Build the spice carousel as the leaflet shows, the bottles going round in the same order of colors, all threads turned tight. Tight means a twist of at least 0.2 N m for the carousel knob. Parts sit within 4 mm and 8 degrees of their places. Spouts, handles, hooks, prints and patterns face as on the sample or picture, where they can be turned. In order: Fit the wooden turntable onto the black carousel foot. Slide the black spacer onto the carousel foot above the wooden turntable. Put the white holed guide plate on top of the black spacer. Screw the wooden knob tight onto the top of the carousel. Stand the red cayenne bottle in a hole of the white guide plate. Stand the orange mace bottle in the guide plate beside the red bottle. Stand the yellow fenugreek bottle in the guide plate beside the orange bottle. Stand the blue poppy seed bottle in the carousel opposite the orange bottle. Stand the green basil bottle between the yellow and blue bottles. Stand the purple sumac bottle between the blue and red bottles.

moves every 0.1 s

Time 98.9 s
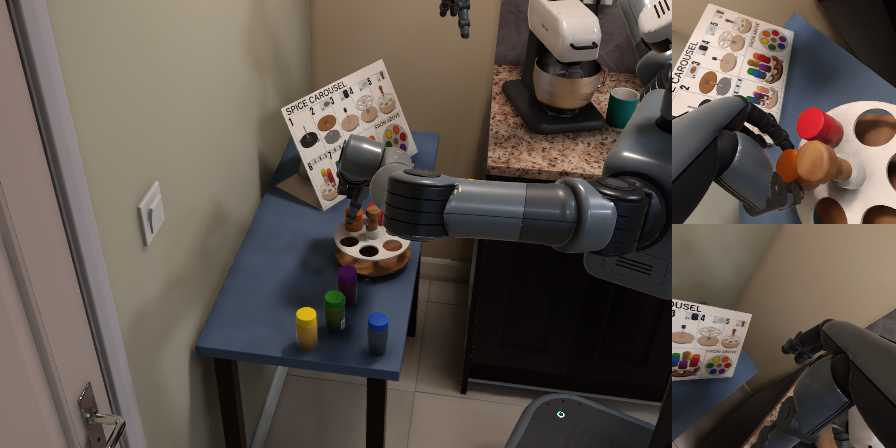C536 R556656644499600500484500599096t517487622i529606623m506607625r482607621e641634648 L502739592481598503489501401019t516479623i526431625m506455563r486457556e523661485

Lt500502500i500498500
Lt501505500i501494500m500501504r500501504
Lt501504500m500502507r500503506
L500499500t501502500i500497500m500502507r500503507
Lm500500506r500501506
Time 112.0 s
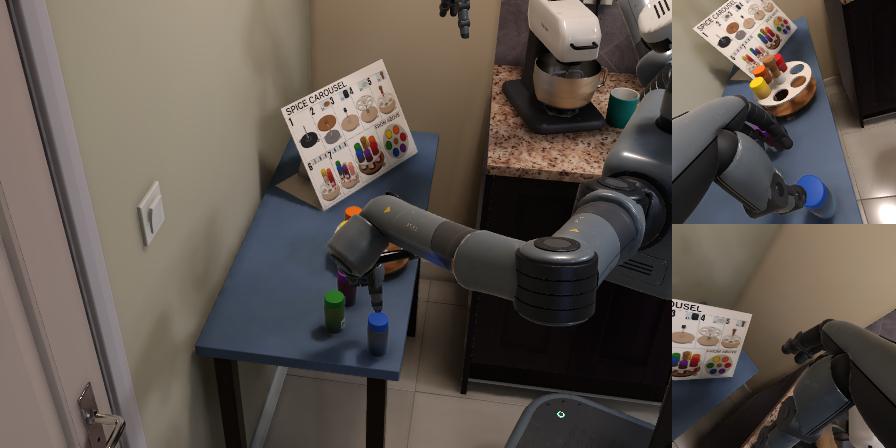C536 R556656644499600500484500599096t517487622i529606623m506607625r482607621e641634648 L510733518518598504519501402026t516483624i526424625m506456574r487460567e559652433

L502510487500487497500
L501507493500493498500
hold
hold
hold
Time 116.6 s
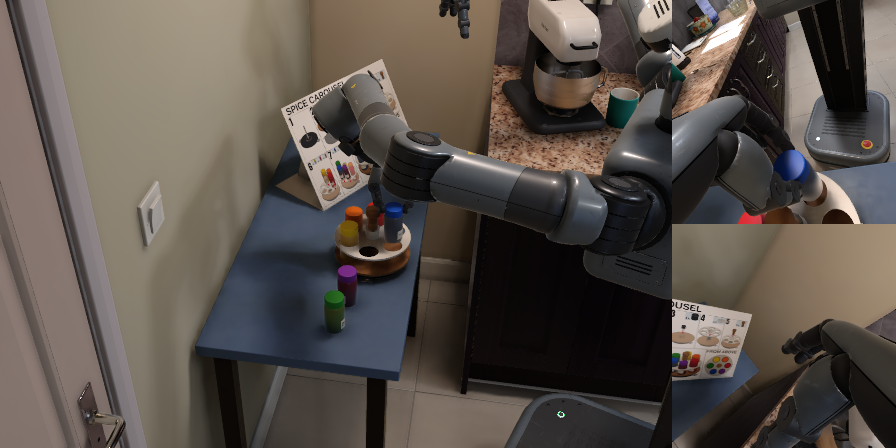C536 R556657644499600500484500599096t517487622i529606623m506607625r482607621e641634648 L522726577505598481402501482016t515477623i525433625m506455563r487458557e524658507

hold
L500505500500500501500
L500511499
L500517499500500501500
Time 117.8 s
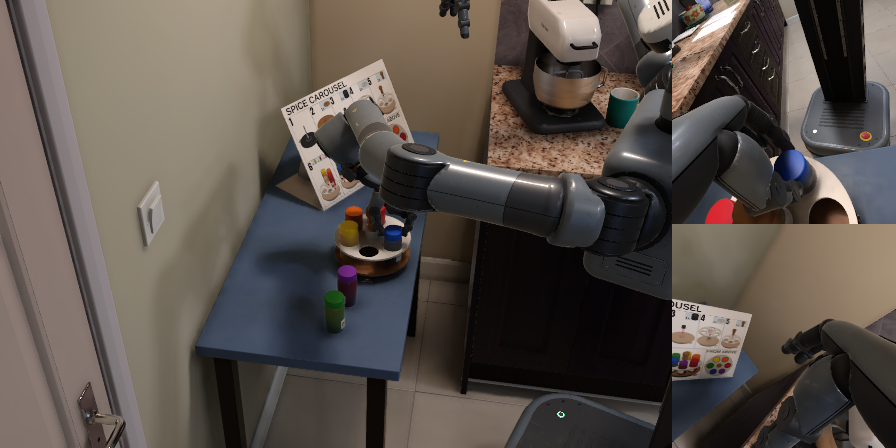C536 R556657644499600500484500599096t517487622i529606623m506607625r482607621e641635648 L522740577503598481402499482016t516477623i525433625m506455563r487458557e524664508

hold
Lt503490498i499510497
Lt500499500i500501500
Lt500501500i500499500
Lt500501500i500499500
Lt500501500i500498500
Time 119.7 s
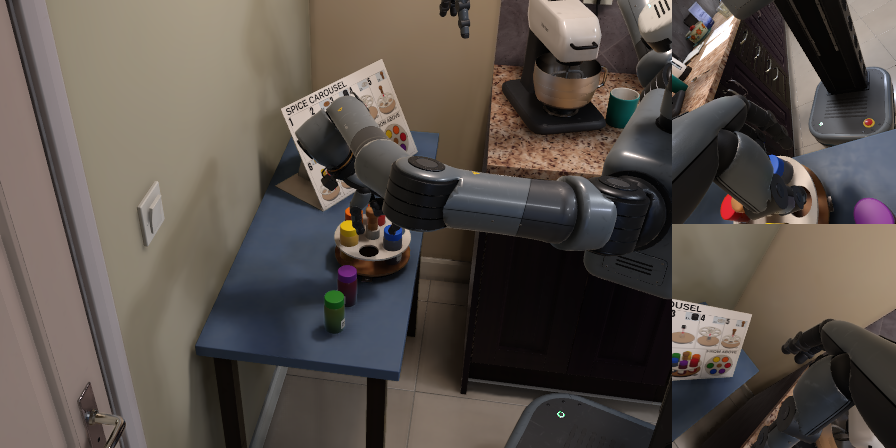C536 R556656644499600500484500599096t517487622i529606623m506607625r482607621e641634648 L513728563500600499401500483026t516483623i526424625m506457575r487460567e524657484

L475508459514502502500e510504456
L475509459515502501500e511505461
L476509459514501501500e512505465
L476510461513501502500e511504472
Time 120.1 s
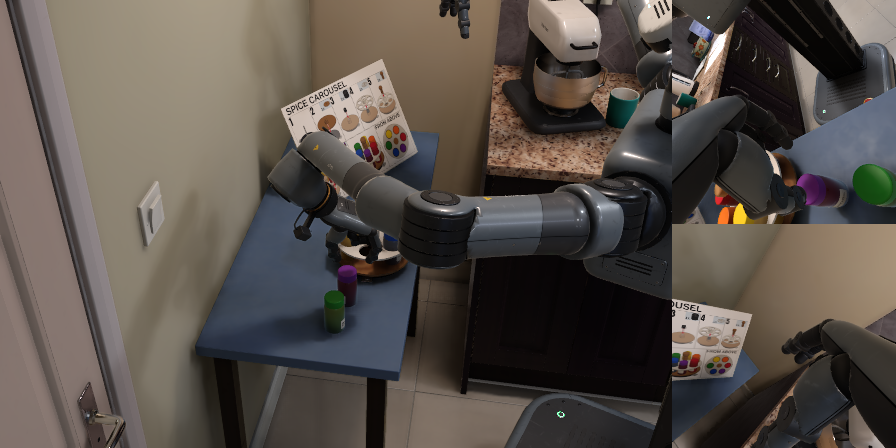C536 R556657644499600500484500599096t517487622i529606623m506607625r482607621e641635648 L500732543497597524401500486026t516483623i526424625m506457575r487460567e528659467

L479509466512501502500
L484507473509501501500
L490504483506501501500
hold
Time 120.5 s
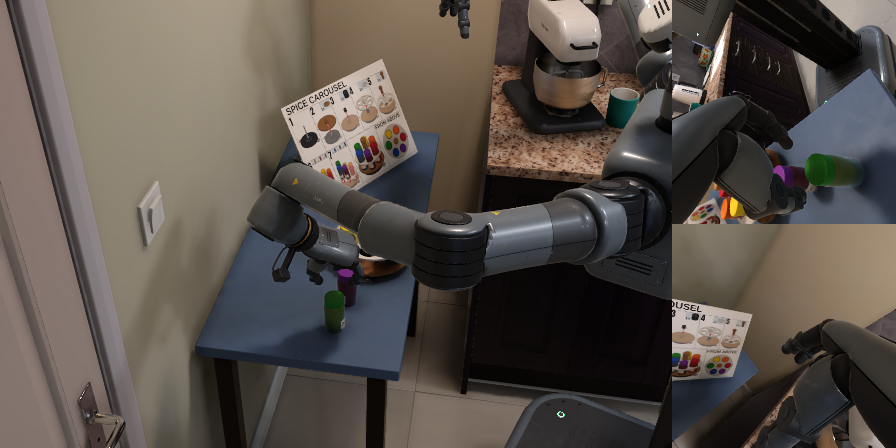C536 R556656644499600500484500599096t517487622i529606623m506607625r482607621e641634648 L493735532495593538401500487026t516483623i526424625m506457575r487460567e531661459

hold
hold
hold
L500506500t500502500i500498500
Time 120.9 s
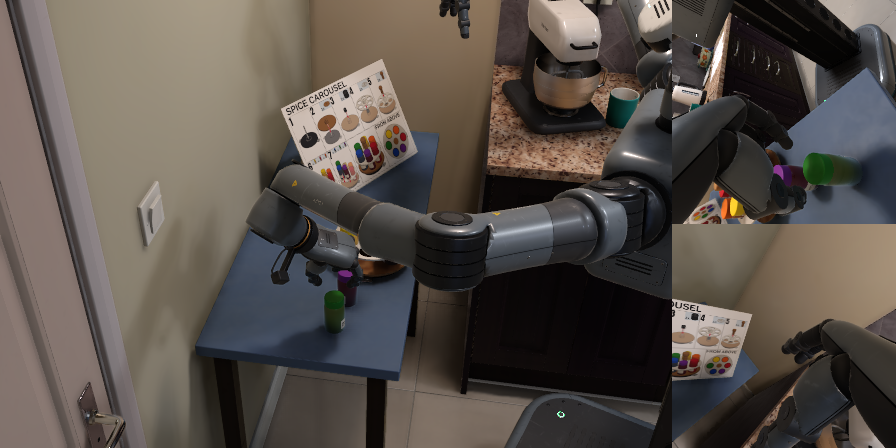C536 R556657644499600500484500599096t517487622i529606623m506607625r482607621e641634648 L493735532495592538401499487026t516483623i526424625m506457575r487460567e531661459

L500512499
L500517499i500498500
L500519500
L501516500
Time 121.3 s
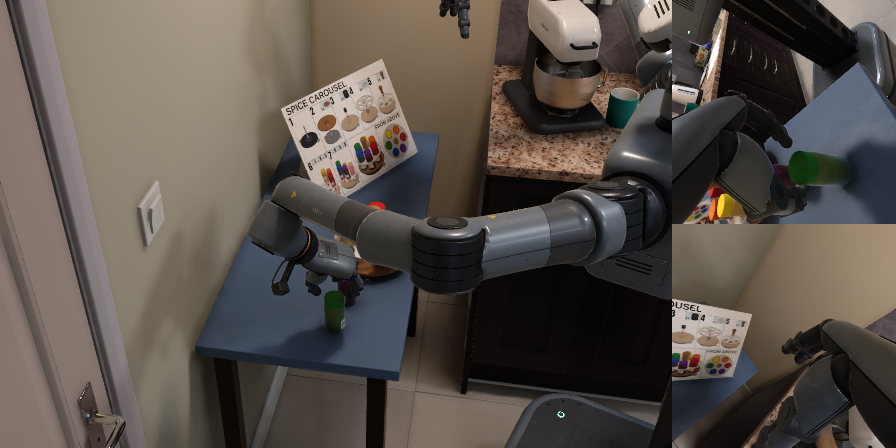C536 R556657644499600500484500599096t517487622i529606623m506607625r482607621e641634648 L493742532495593538401499487029t516485623i526422625m506457575r487460567e530664460

L501511500
L500505500
hold
L500500500
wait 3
Lt501494500i500505500
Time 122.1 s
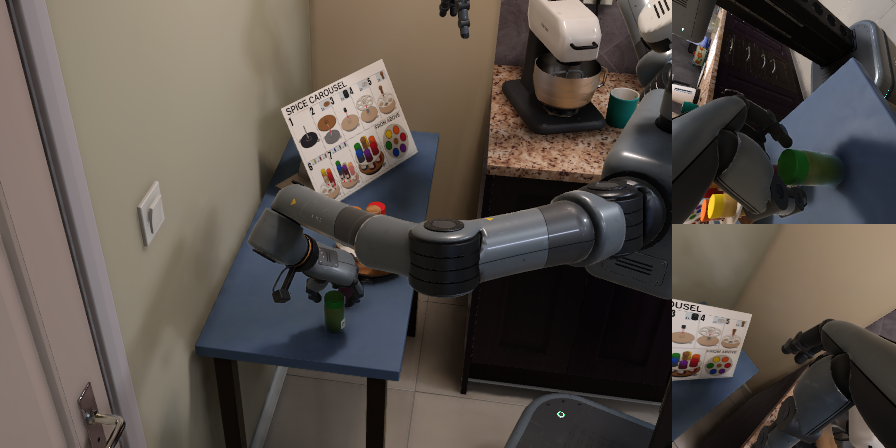C536 R556657644499600500484500599096t517487622i529606623m506607625r482607621e641634648 L493745532495593538401499487029t516485623i526422625m506457575r487460567e530665461

hold
Li499505500
Lt500496500i500505500
Lt500497500i500505500
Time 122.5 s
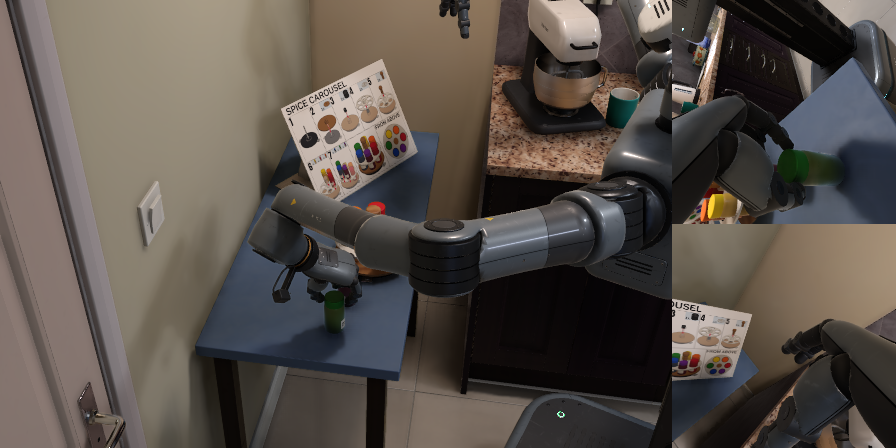C536 R556657644499600500484500599096t517487622i529606623m506607625r482607621e641634648 L493745532495593538401499487020t517480623i526428625m506457575r487460567e530665461

Lt500497500i500505500
Li500504499
Lt501490498i499510497m500500498r500500498
Lt502482496i499516495m500500497r500500497
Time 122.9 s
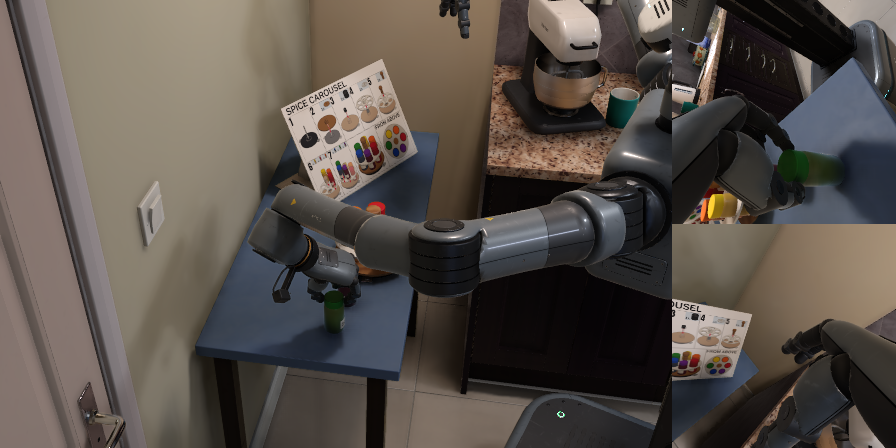C536 R556657644499600500484500599096t517487622i529606623m506607625r482607621e641634648 L493745532495593538401499487018t517479624i525432625m506456574r487460566e530665461

Lt502480495i499517495m500500497r500500497
L500494500t502480495i498518494m500500497r500500497
L500485501m500500497r500500497
L501473503i498519494m500500497r500500497
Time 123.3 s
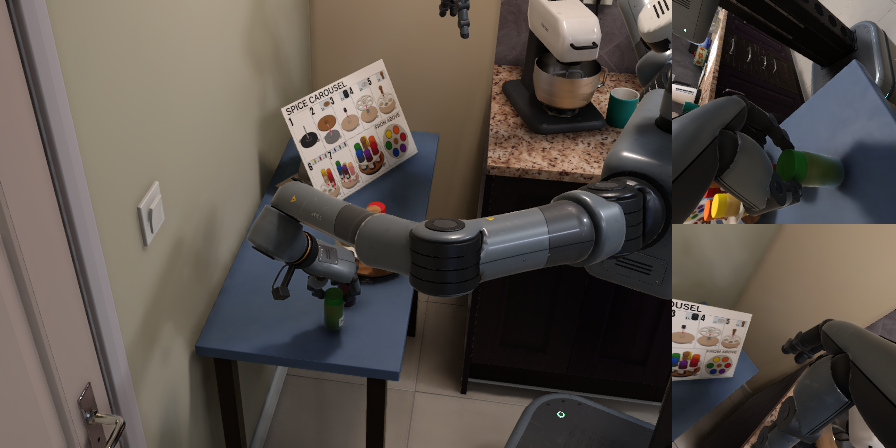C536 R556657644499600500484500599096t517487622i529606623m506607625r482607621e641634648 L493743532495593538401499487016t515476623i525432625m506456571r487460563e530664460

L503462506500501499500m500500497r500500497e503486499
L506457512500502499500e502484502
L508457519500503500500t505481495m500500497r500499497e500487505
L511461527500504500500e497488511
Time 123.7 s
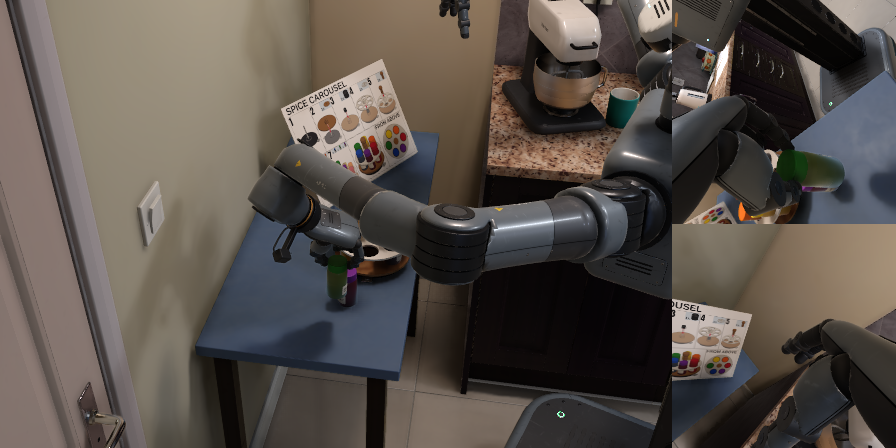C536 R556656644499600500484500599096t517487622i529606623m506607625r482607621e641634648 L494727536496592538401500489016t515476623i525432625m506456567r487460559e531658460

L514467533500505500500
L516474538500506500500m500499498r500499499
L518481541500506500500
L518489543500506500500
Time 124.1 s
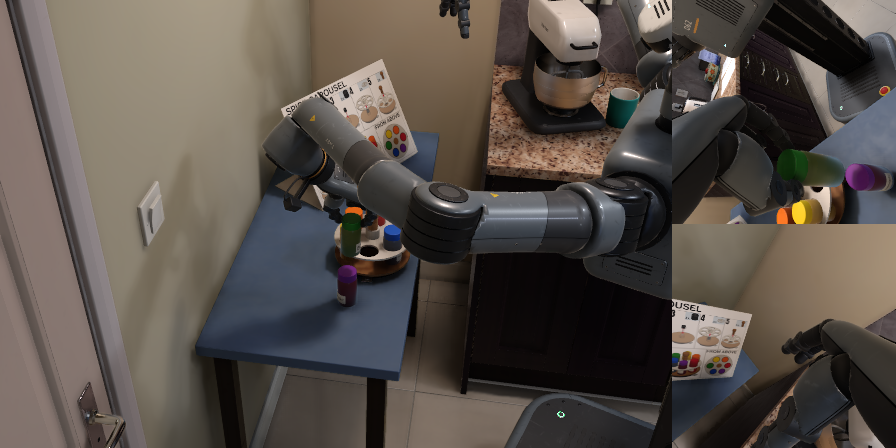C536 R556657644499600500484500599096t517487622i529606623m506607625r482607621e641634648 L502713553499592538400500498016t516476623i525432625m506455564r487458557e528656469

L518498544500507500500e490499532
L516511539500506500500
L512525530501505500500
L508531519501503500500
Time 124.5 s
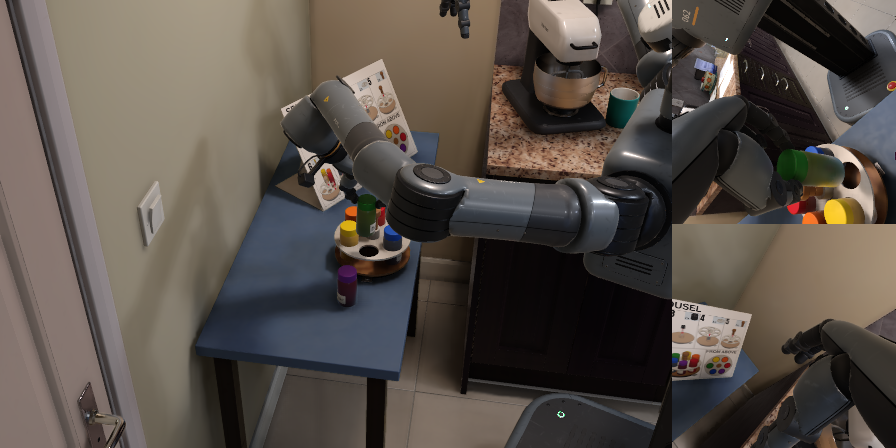C536 R556657644499600500484500599096t517487622i529606623m506607625r482607621e641634648 L508716568503593538400500506016t516476623i525432625m506455564r487458557e524658482

L503526508
L501517502
L501507500
hold
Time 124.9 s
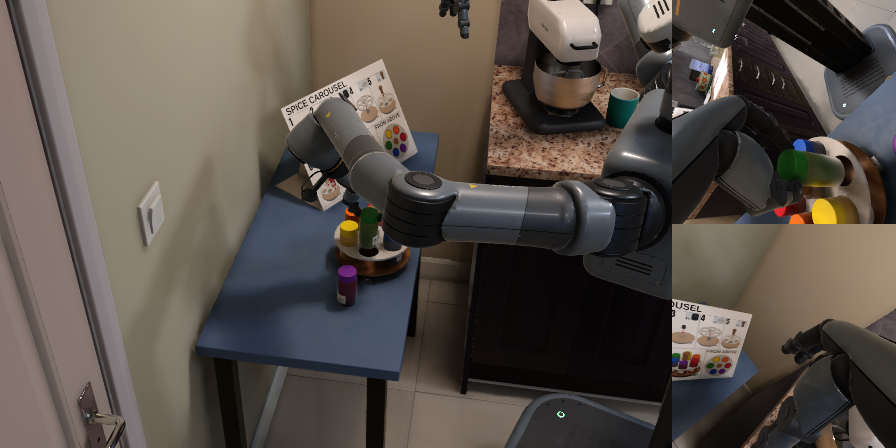C536 R556657644499600500484500599096t517487622i529606623m506607625r482607621e641634648 L510726572503592538400500508016t516476623i525432625m506455564r487458557e523662484

hold
hold
hold
L500504499499500499500
L500510499498500498500e499501506
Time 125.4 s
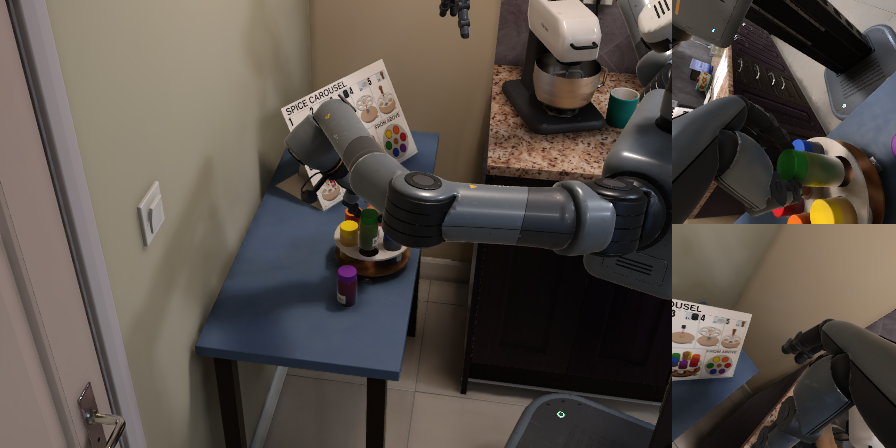C536 R556657644499600500484500599096t517487622i529606623m506607625r482607621e641634648 L510727572504593537400501508016t516476623i525432625m506455564r487458557e523662484

L499517500
L499520500
L500521499
L501519499
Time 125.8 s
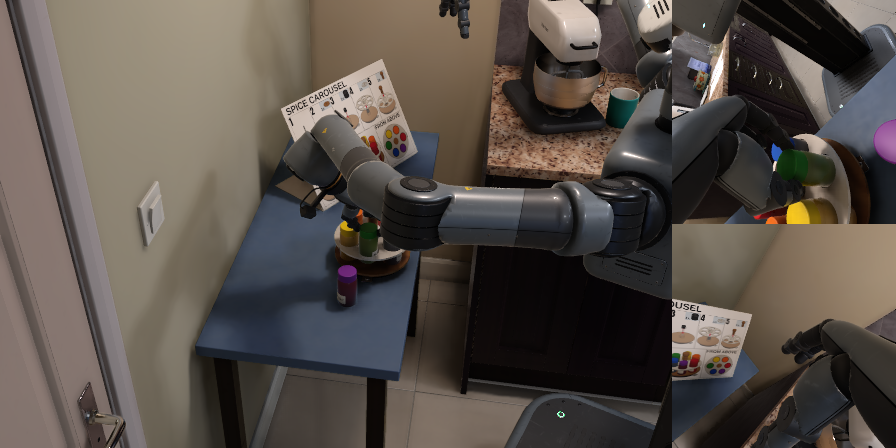C536 R556657644499600500484500599096t517487622i529606623m506607625r482607621e641635648 L510736571505593536400502508016t516476623i525432625m506455564r487458557e523665486

L501514500
L501509500
L501504500
hold
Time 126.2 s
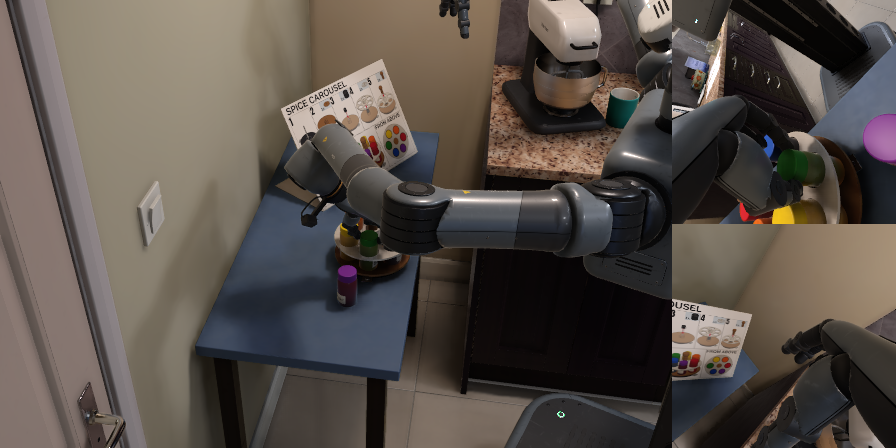C536 R556657644499600500484500599096t517487622i529606623m506607625r482607621e641635648 L510740571505593537400502508016t516476623i525432625m506455564r487458557e522667486

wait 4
L500500500t502491498i499510497
Lt499500500i500501500
Lt500501500i500499500
Lt500501500i500498500
Lt501501500i500498500
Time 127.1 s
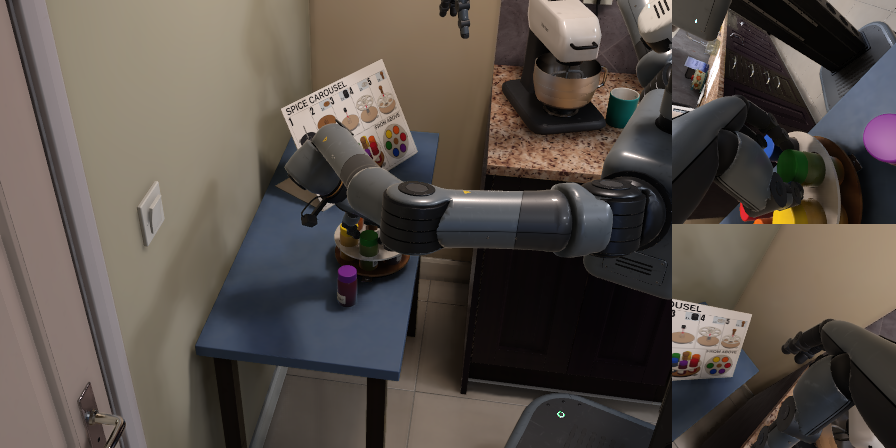C536 R556657644499600500484500599096t517487622i529606623m506607625r482607621e641634648 L510740572505593537400502508019t515479623i526430625m506455564r487458557e522667486

Lt500502500i500498500
Lt501504500i501496500m500501504r500501504
Lm500501507r500501505
Li500497500m500501507r500501505
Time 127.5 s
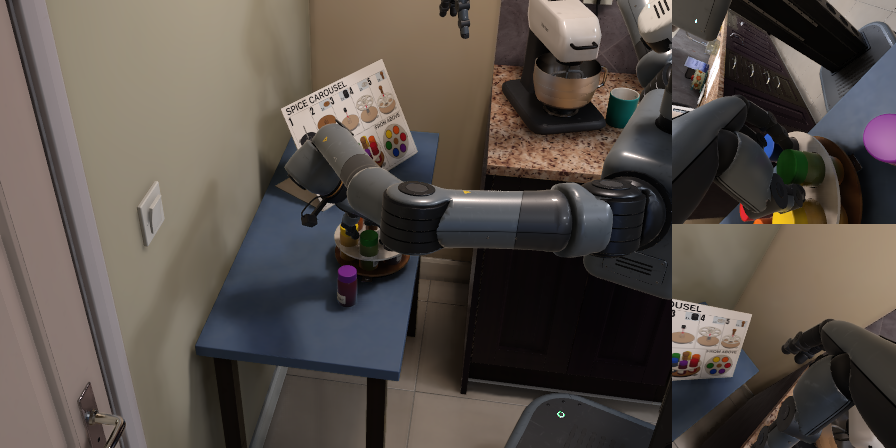C536 R556657644499600500484500599096t517487622i529606623m506607625r482607621e641635648 L510740572505593537400502508024t516482623i526426625m506456568r487459560e522667486

Lm500500506r500501506
L500495499500501500500m500500504
L499486498
L496479493498504500500m500500502e501489501
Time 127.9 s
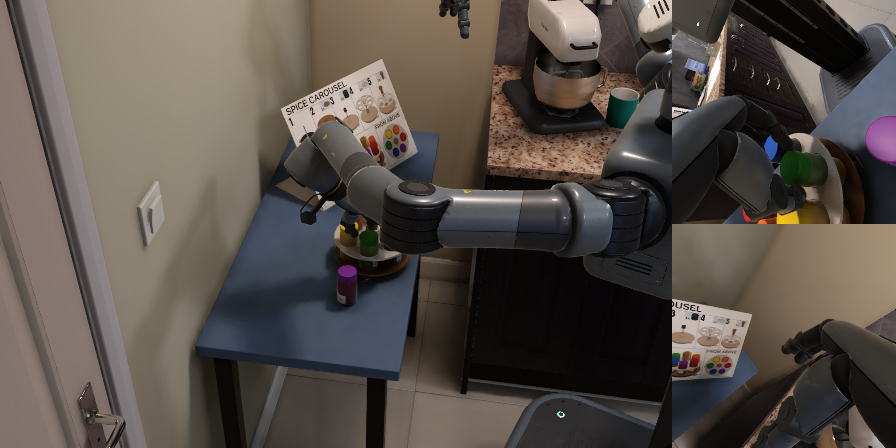C536 R556657644499600500484500599096t517487622i529606623m506607625r482607621e641635648 L510737571505593536400502509026t517483623i526425625m506457574r487460566e522666486

L493477486496509501500r500500501e501486504
L489483479495514501500
L485496473494518502500
L485506471494519502500
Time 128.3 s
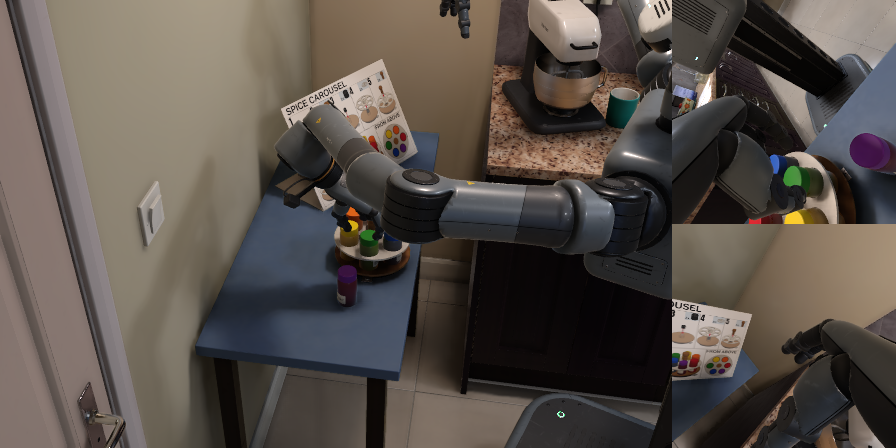C536 R556656644499600500484500599096t517487622i529606623m506607625r482607621e641634648 L505730562509595529404501528026t517483623i526425625m506457575r487460567e523663488

L486511472494518503500
L488510476495515503500
L491508481496512502500e499500504
L494505488497508502500
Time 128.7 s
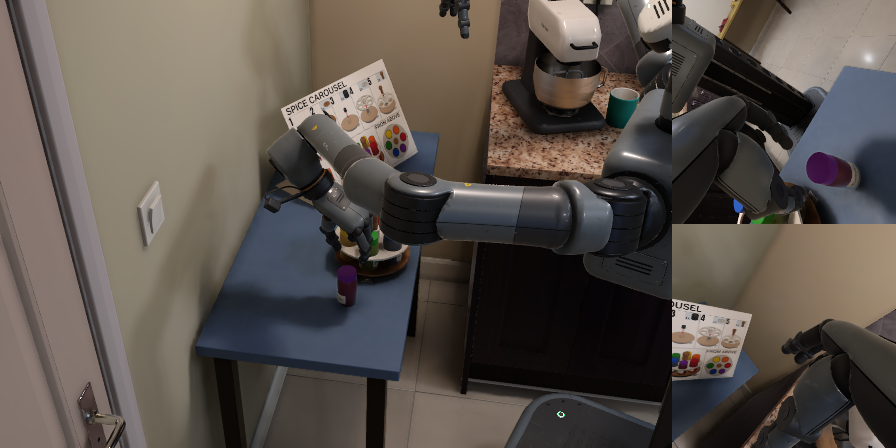C536 R556656644499600500484500599096t517487622i529606623m506607625r482607621e641634648 L500735552512597520413500549026t517483623i526425625m506457575r487460567e522664489

hold
hold
L501500500500500500500
hold
L500503500t500503500i500497500
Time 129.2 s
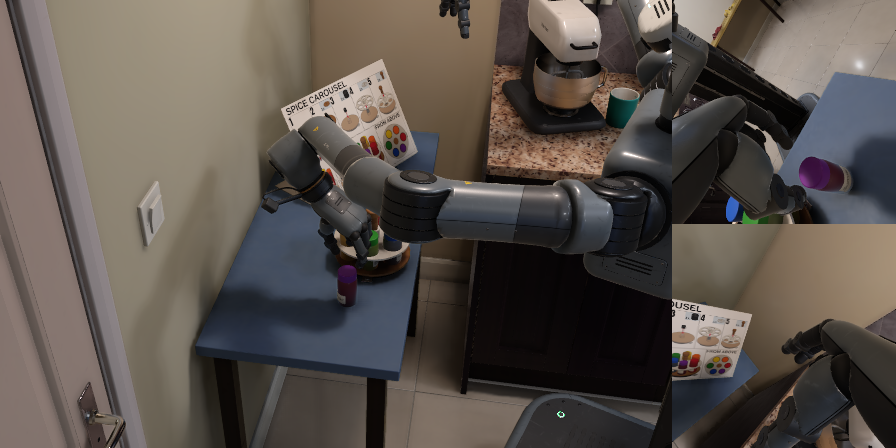C536 R556657644499600500484500599096t517487622i529606623m506607625r482607621e641634648 L500735550511598519415500552026t517483623i526425625m506457575r487460567e522664489

L500509500
L500515500
L500519500
L500518500
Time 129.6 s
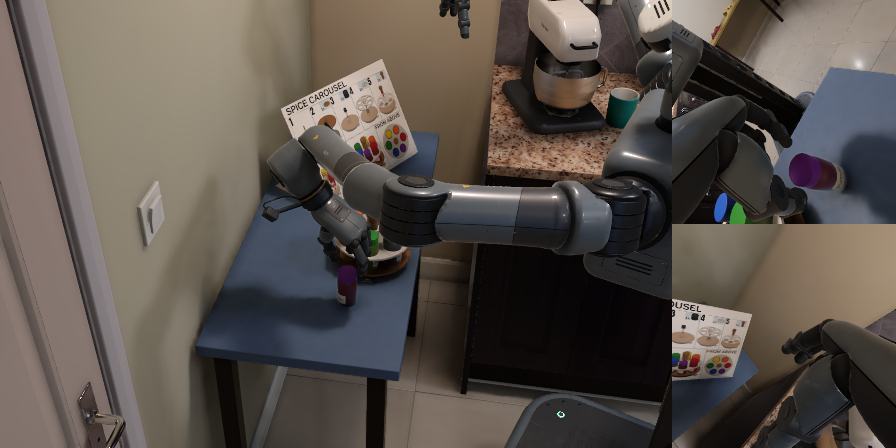C536 R556657644499600500484500599096t517487622i529606623m506607625r482607621e641634648 L500741550511598519415500552030t516486623i526422625m506457575r487460567e522667490

L500513499
L500508499
hold
hold
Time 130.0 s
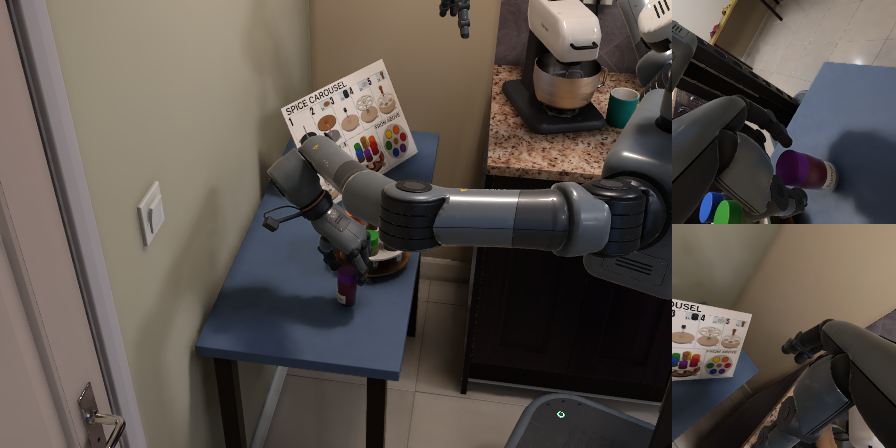C536 R556657644499600500484500599096t517487622i529606623m506607625r482607621e641634648 L500745550511598518415500552030t516486623i526422625m506457575r487460567e522669490

hold
Lt500494500i499505500
hold
Li499505500
Lt500496500i499505500
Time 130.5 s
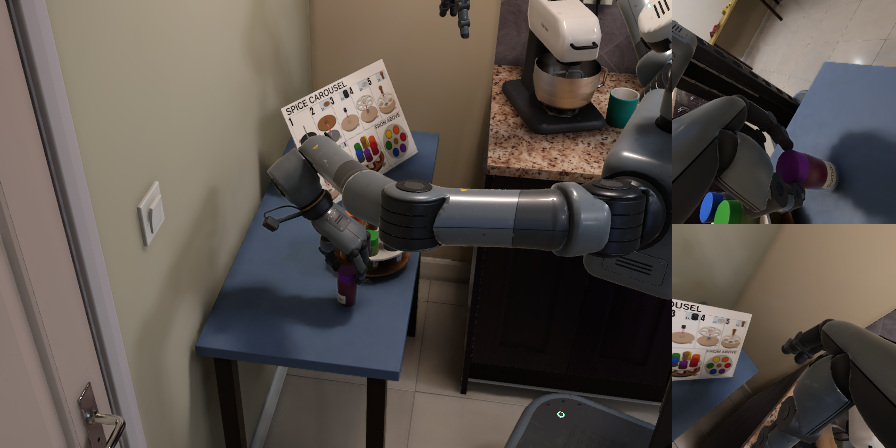C536 R556657644499600500484500599096t517487622i529606623m506607625r482607621e641634648 L500745550511598519415500552022t517481623i526427625m506457575r487460567e522669490

Li499505500
Lt500497500i499505500
Lt500501500i500501500
Lt501493499i500507498m500500499r500500499
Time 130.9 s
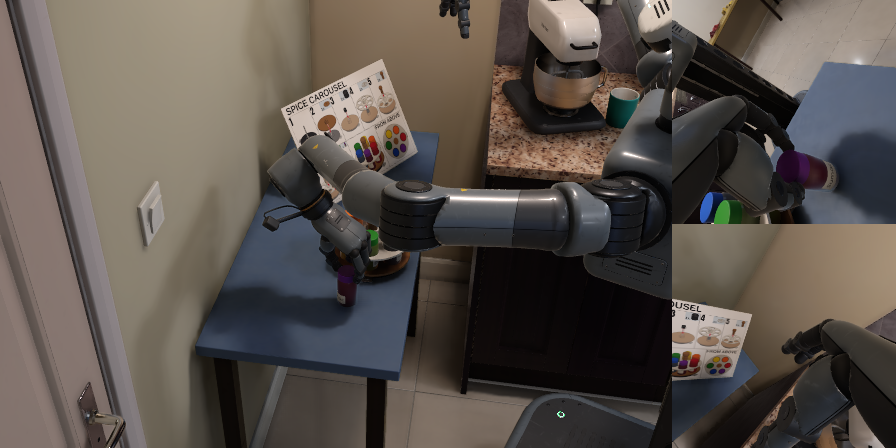C536 R556657644499600500484500599096t517487622i529606623m506607625r482607621e641634648 L500745550511598519415500552019t516479623i526431625m506457575r487460567e522669490

Lt502485497i499513496m500500497r500500497
Lt502480495i499518494
L501495501m500500497r500500497
L501485501500499500500t503481496i499518495m500500497r500500497
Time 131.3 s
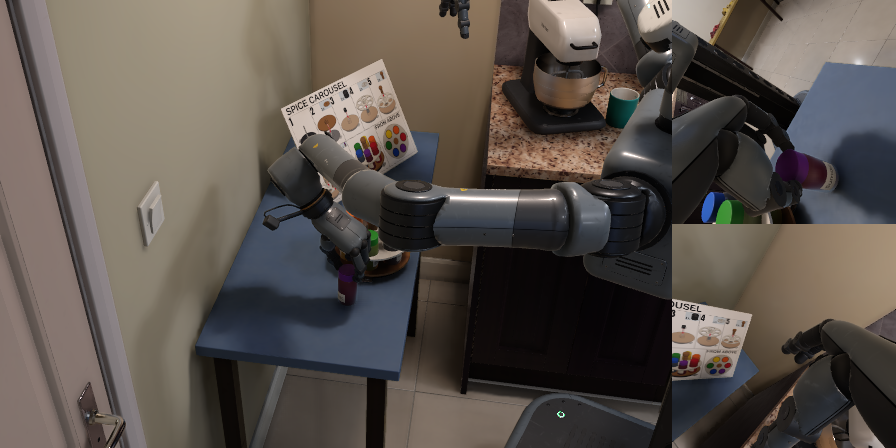C536 R556657644499600500484500599096t517487622i529606623m506607625r482607621e641634648 L500744550511598518415500552015t515476623i525432624m506457572r487460564e522669490

L502474503500495500500m500500497r500500497e502486495
L503464505500490500500t504482496m500500497r500500497e503482492
L506461508500484500500i499519494m500500497r500500497e503482490
L508464511500478500500e504483487
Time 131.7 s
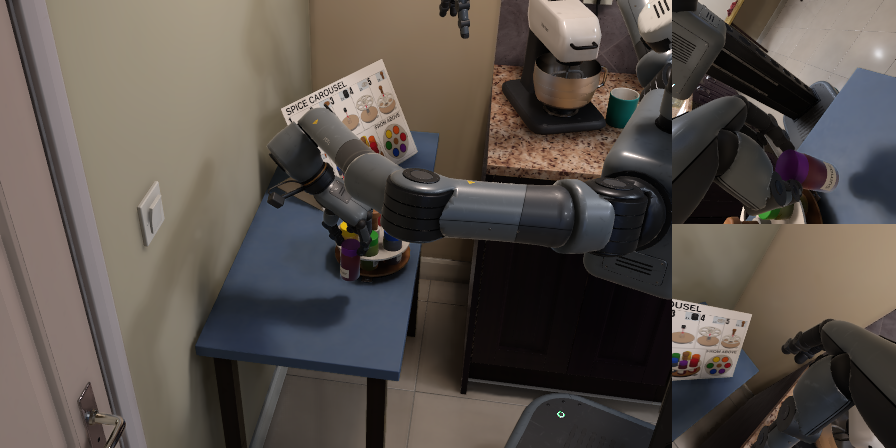C536 R556657644499600500484500599096t517487622i529606623m506607625r482607621e641634648 L501729553507598520406500535015t515476623i525432625m506456567r487460559e523662487

L509468514500473500500m500500497r500499498e505484485
L510472515500470499500e506485483
L511477516501469499500e507486481
L511480517501468500500m500499498r500499499
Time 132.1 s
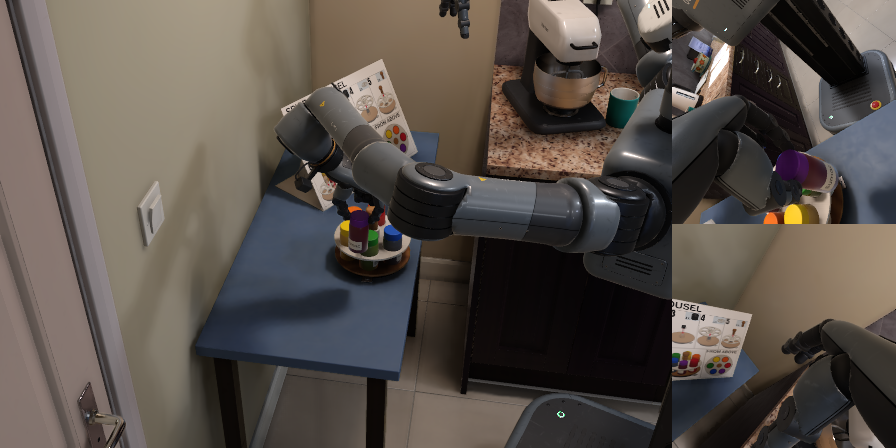C536 R556657644499600500484500599096t517487622i529606623m506607625r482607621e641634648 L505717560498598522400500490015t515476623i525432625m506456565r487459558e525655479

L511482517500467500500
L511483517500466500500
L511484518501466500500e511486481
L512484518501466500500e511485484
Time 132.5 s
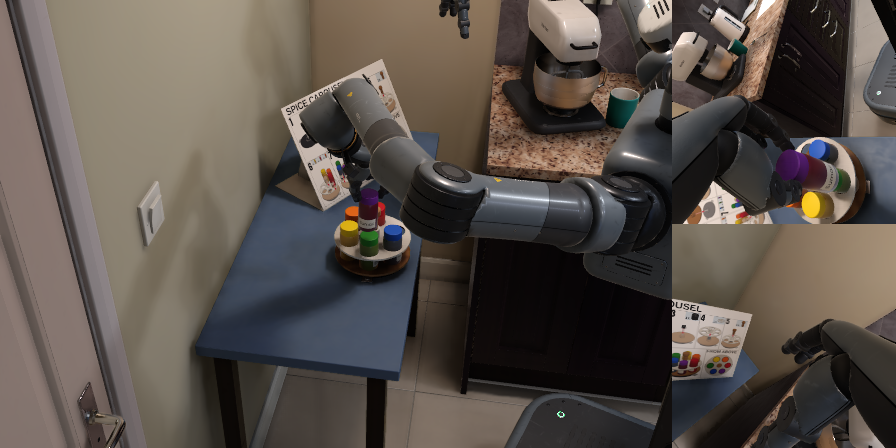C536 R556657644499600500484500599096t517487622i529606623m506607625r482607621e641635648 L509710568489598518418501443016t515476623i525432625m506455564r487458557e529650471

L512484517501467500500e512484486
L511484517500467500500e512482489
L511484517500466500500e511482493
L511485517500467500500e511480497
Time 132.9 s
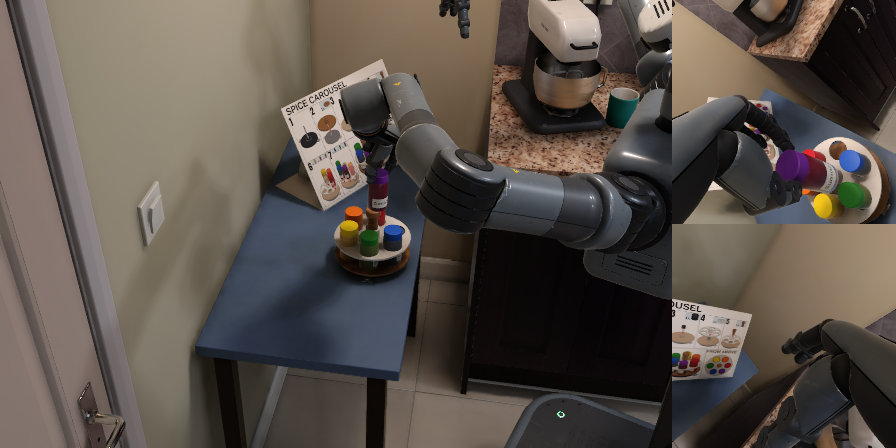C536 R556656644499600500484500599096t517487622i529606623m506607625r482607621e641634648 L513704574483598511450501414016t515476623i525432625m506455563r487458557e534642466

L511486517501468500500
L510486517501469501500
L510489516500469501500t505482496r500499499
L511492516500468500500
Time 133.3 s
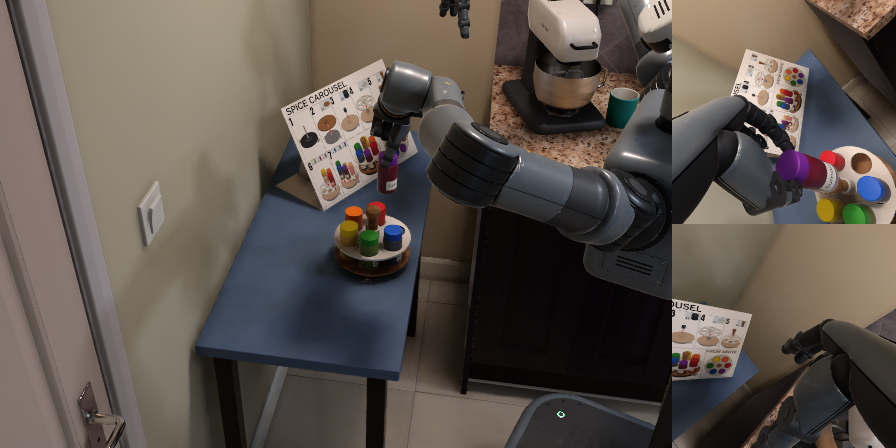C536 R556657644499600500484500599096t517487622i529606623m506607625r482607621e641635648 L518698581480598502493501400016t515476623i525432625m506455563r487458557e538634469

L511499516501468500500
L510507516501469500500e499488527
L508520514501473500500e495493530
L506533510500481500500e490503527
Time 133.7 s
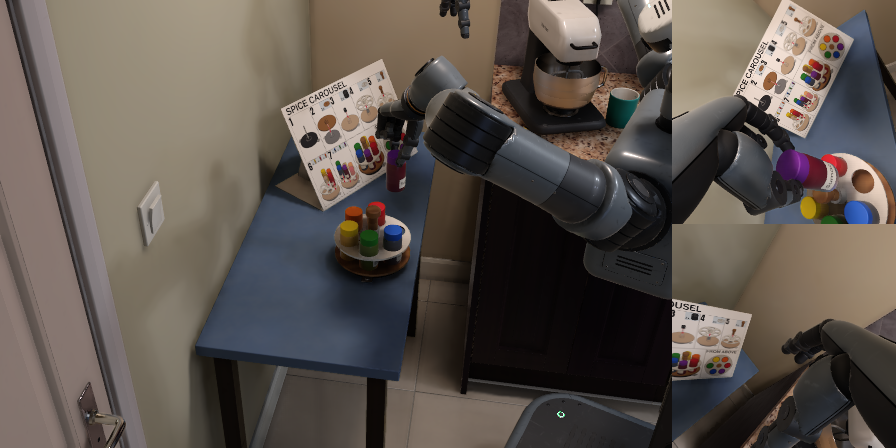C536 R556656644499600500484500599096t517487622i529606623m506607625r482607621e641634648 L523702587482598493536500407016t516476623i525432625m506455563r486457556e537629480

L503543505500490500500e487513521
L500546501501496500500e486519515
L500540500501499500500e488519510
L501530499e491515507
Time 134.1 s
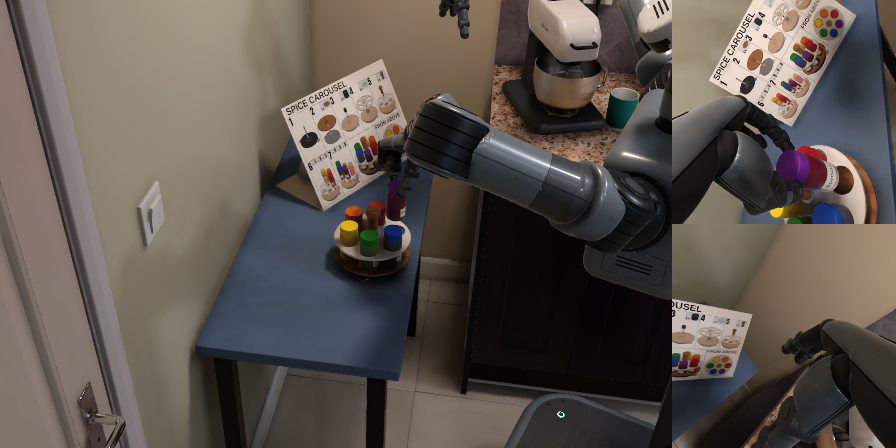C536 R556657644499600500484500599096t517487622i529606623m506607625r482607621e641635648 L524721588483598491545499411016t516476623i525432625m506455563r486457556e532636488

L501519499
hold
L500501500
hold
hold
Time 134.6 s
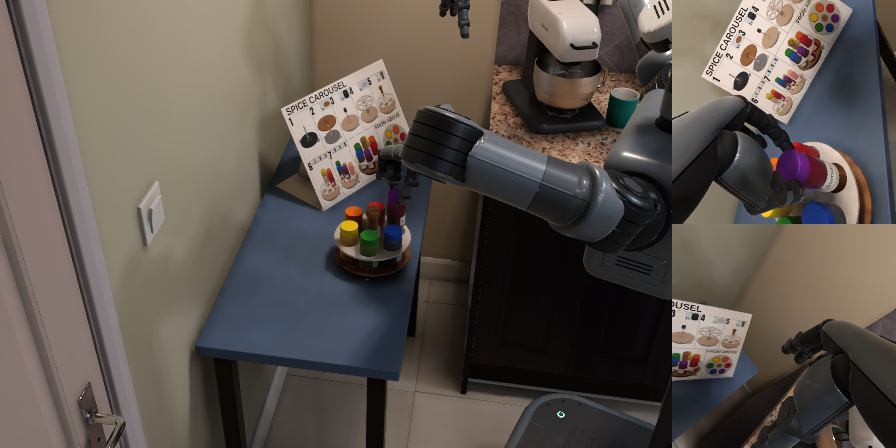C536 R556657644499600500484500599096t517487622i529606623m506607625r482607621e641635648 L524726588483598491545499411016t516476623i525432625m506455563r486457556e530639489

L500507500501500500500
L500516500
L500524499
L500527500
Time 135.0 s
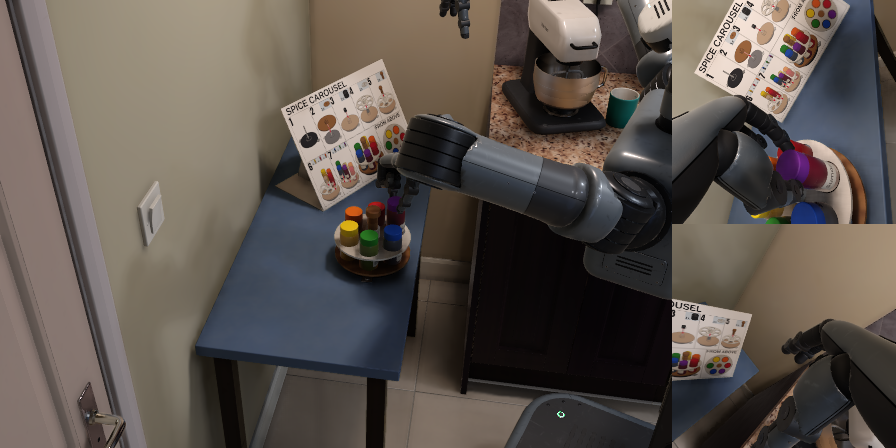C536 R556657644499600500484500599096t517487622i529606623m506607625r482607621e641635648 L524730588483598491545500411016t516476623i525432625m506455563r486457556e528643490

L501523500501500500500
L501515499
L501507499
hold
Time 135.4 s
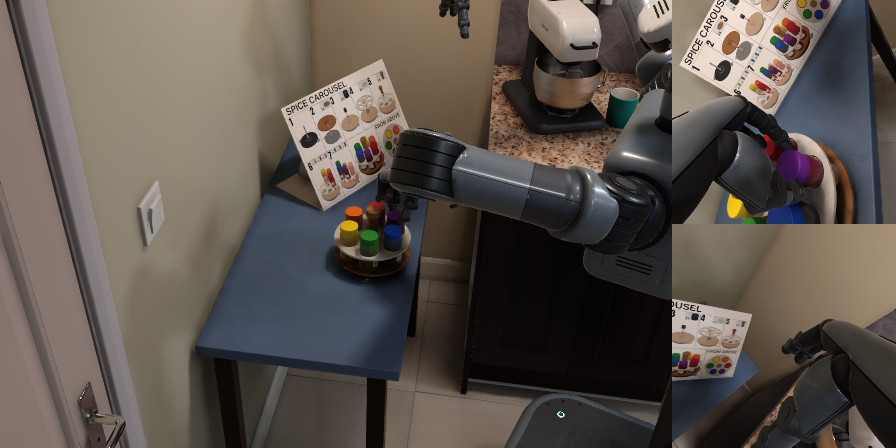C536 R556657644499600500484500599096t517487622i529606623m506607625r482607621e641635648 L525739588483598492545500411016t516476623i525432625m506455563r486457556e526648491

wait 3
Lt503486497i499514496
Lt501495499i500505499
Lt500501500i500499500
Lt500501500i500499500
Lt500501500i500498500
Lt500502500i500498500
L500501500t501505500i501494500m500500502r500501502
